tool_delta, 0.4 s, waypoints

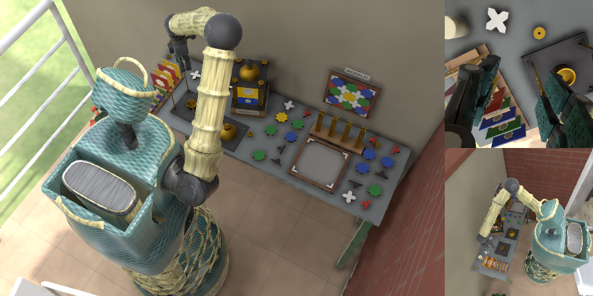R -267 1488 1289, 1 100 0, 33 0 -95, 52. Base. Camera 1678, -5 87 49, 100 6 0

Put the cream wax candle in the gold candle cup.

R512416510500500564500 B500500500
